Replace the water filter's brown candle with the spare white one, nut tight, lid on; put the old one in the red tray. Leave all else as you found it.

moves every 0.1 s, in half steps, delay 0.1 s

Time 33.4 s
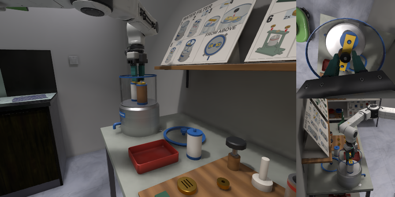C511 R488515430500600500579500562038e468453350

R500498500500610500500e499510502
R500498500500610500500
R498500499500610500500
R500500500498610499500
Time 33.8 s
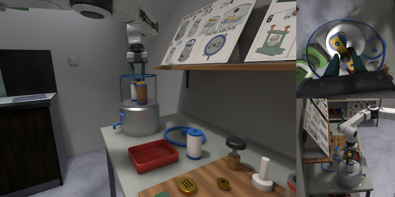C511 R488515430500600500599500487038e468454350

R500500500498610499500
R499498502500610500500e498512499
R498498499500610500500
R498500499500612500500
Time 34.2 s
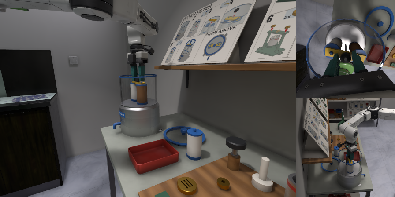C511 R488515430500600500560500420038e468456350

R500500500500612500500
R500500500500610500500
R500498500500610500500
R500498500498610499500e497514501
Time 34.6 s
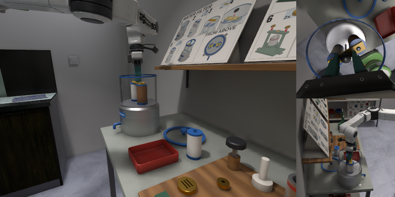C511 R488515430500600501485501401038e467457350

R500500500498610499500
R500502500500604500500
R498498499500566500500
R498498499500526500500
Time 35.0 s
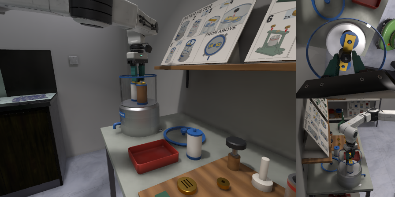C511 R488515430500600500426500432038e467460351

hold
R500500500500500500463
hold
hold
hold
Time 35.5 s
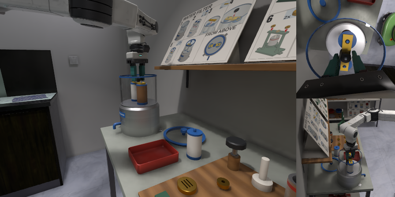C511 R488515430500600500425500434036e467460351

hold
hold
hold
hold
R500500500500456500500
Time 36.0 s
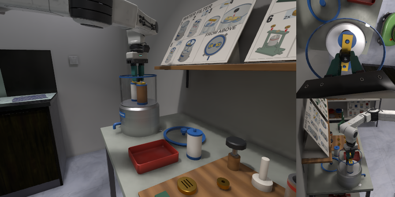C511 R488515430500600500425500434028e467460351

R500500500500412500500
R502500501500390500500
R502500501500390500500
R502500501500390500500
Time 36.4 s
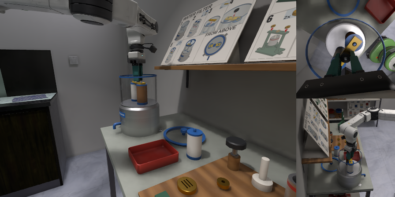C511 R488515430500600500485500401028e467457351

R502500501502390501500
R502500501502390501500e500498496
R502500501502390501500
R502500501502388501500
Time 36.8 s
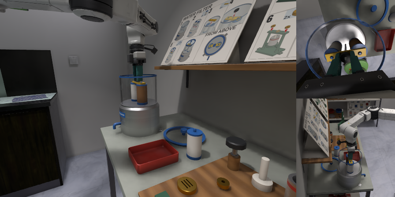C511 R488515430500600500560500420028e468456351

R502500501502388501500
R502500501502390501500
R502500501502390501500
R502500501502390501500
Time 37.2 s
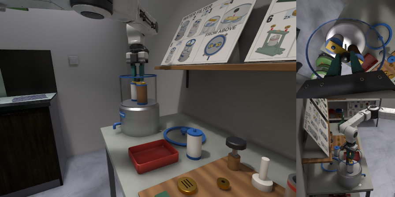C511 R488515430500600500599500487028e468454350

R502500501502390501500
R502500501502390501500e500500500
R500500500500388500500
R500500500500388500500
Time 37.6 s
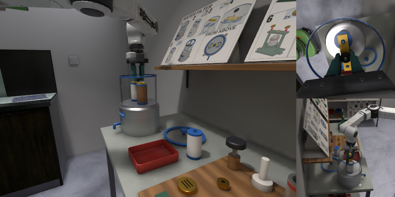C511 R488515430500600500579500562028e468453350

R500500500500390500500
R500500500500390500500
R500500500500390500500
R500500500500390500500e500502500
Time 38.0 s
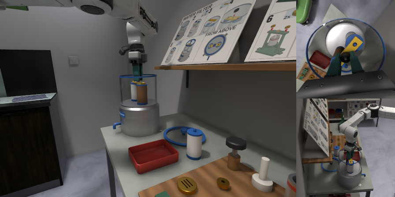C511 R488515430500600500511500599028e468451350

R500500500500388500500
R500500500500388500500
R500500500500396500510
R500500500500434500509
